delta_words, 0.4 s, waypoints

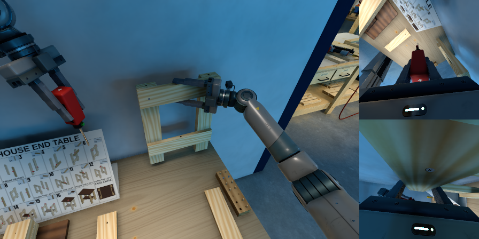R -12 364 597, -96 0 28, 1 100 1, 77. L -303 310 395, 31 95 -6, 19 0 98, 42. Base. Head 11 40. Camera 818, 0 65 76, 100 0 0

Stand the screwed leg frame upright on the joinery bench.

R right 9 down 16 away 34 cw 1 close 10 L up 1 near 1 tipaway 0 close 10 B500500500 E500501
